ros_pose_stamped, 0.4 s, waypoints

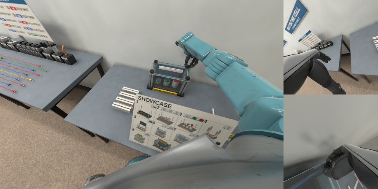R 576 -561 963, 0 0 -100, -13 -99 0, 20, tips 16 29 124, 24 64 125, 6 64 126. L 424 377 1212, 0 0 -100, -100 0 0, 96, tips 15 12 123, 21 -106 124, 4 -106 125. Base. Head -20 52. Camera 128 -26 1391, 58 -21 -79, -34 -94 0
right_pose: {position: {x: 0.5763, y: -0.5615, z: 0.9633}, orientation: {x: 0.998, y: -0.066, z: 0.002, w: 0.000}}
right_gripper: {position: 0.0197}
right_thumb: {thumb_x: 0.0156, thumb_y: 0.0294, thumb_z: 0.1239}
right_index: {index_x: 0.0243, index_y: 0.0639, index_z: 0.1252}
right_middle: {middle_x: 0.0060, middle_y: 0.0644, middle_z: 0.1255}
left_pose: {position: {x: 0.4241, y: 0.3771, z: 1.2124}, orientation: {x: 0.707, y: -0.707, z: 0.000, w: 0.002}}
left_gripper: {position: 0.0960}
left_thumb: {thumb_x: 0.0152, thumb_y: 0.0120, thumb_z: 0.1231}
left_index: {index_x: 0.0212, index_y: -0.1057, index_z: 0.1242}
left_middle: {middle_x: 0.0041, middle_y: -0.1062, middle_z: 0.1253}
base: {forward: 0.0000, left: 0.0000, turn_left: 0.000}
head: {pan: -0.347, tilt: 0.906}

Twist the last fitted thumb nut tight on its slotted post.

right_pose: {position: {x: 0.5757, y: -0.5608, z: 0.9639}, orientation: {x: 0.996, y: 0.088, z: 0.002, w: 0.001}}
right_gripper: {position: 0.0248}
right_thumb: {thumb_x: 0.0154, thumb_y: 0.0264, thumb_z: 0.1241}
right_index: {index_x: 0.0244, index_y: 0.0668, index_z: 0.1253}
right_middle: {middle_x: 0.0068, middle_y: 0.0670, middle_z: 0.1258}
left_pose: {position: {x: 0.4233, y: 0.3770, z: 1.2127}, orientation: {x: 0.707, y: -0.707, z: 0.000, w: 0.000}}
base: {forward: -0.0001, left: 0.0001, turn_left: 0.000}
